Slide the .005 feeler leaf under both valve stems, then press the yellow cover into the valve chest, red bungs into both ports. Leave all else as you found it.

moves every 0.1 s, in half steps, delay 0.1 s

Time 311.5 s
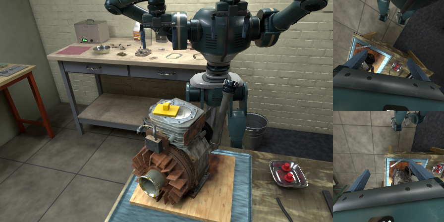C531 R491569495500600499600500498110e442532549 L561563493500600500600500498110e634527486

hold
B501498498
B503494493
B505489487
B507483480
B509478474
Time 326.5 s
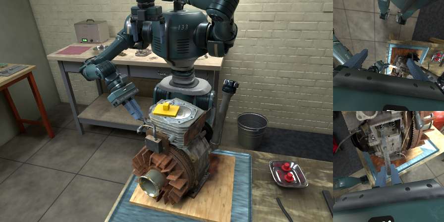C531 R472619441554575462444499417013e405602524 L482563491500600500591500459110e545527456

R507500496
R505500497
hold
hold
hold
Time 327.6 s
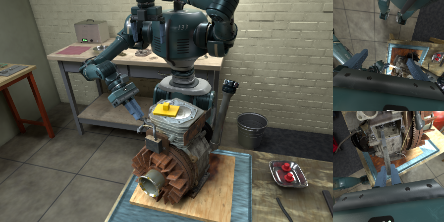C531 R471619441554575462444499417013e405602524 L482563491500600500591500459110e545527456

R483498507
R478498503
R474498493
R473500484
R476500478
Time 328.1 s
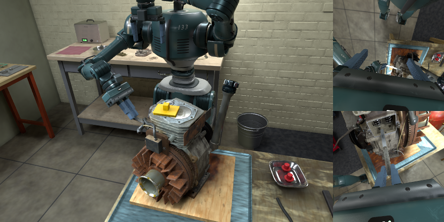C531 R465619441554575462444499417013e403602526 L482563491500600500591500459110e545527456

R481500474
R489500476
R499500484
R503500491
R506500494
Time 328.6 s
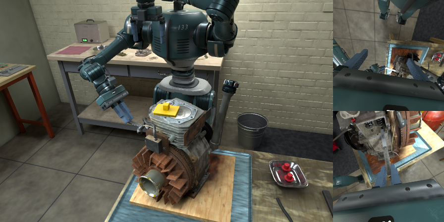C531 R462619436554575462444499417013e404600524 L482563491500600500591500459110e545527456

hold
hold
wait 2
R502500499
R503500498
R505498497
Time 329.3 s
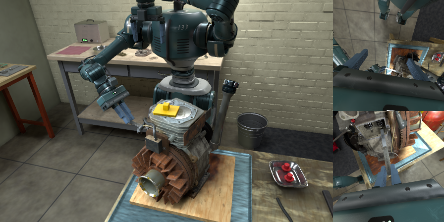C531 R463619435554575462444499417013e404600523 L482563491500600500591500459110e545527456

R507498496
R507500496
R508502494
R508500494
R508500494
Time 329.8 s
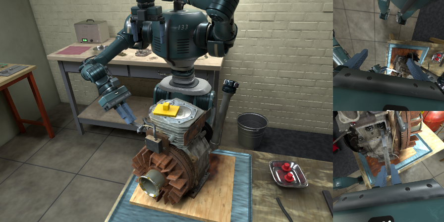C531 R465619434554575462444499417013e406600521 L482563491500600500591500459110e545527456

R508500494
R508500494
R507498496
R505500497
hold
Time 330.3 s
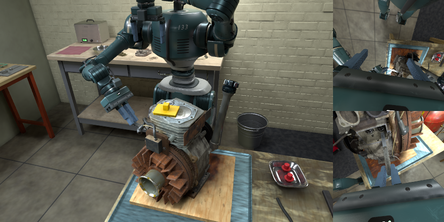C531 R467619433554575462444499417013e407600520 L482563491500600500591500459110e545527456

hold
hold
L504502499500498500500
R498498501 L511502495501494502460
R495498503 L521506491502488503460
R492500506 L533508488503482505460
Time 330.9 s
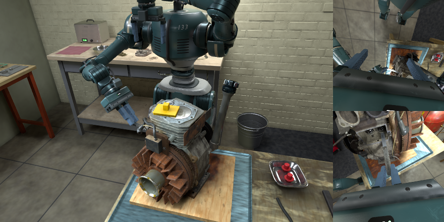C531 R467619433554575462444499417013e407600519 L483563491500600501592500461110e547527456

R488500508 L542510484504476507500
R485500510 L552512480506470508500
R478500514 L557514477506466508500
R472498519 L558516476506466508460
R464498526 L559516477506466508460e590520498
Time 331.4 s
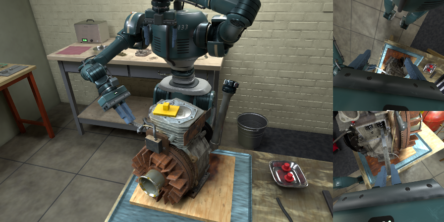C531 R463619435554575462444499417013e405600522 L495566486492600504598508484091e564531452

R459500532 L559514477506466508460e592522504
R462506540500494500500 L558514476506466508463e592528509
R468514550500488500500 L558516476507466510500e591532514
R480524557500480500500 L560516475507466510500
R491532563500474500500 L560514475506466508500
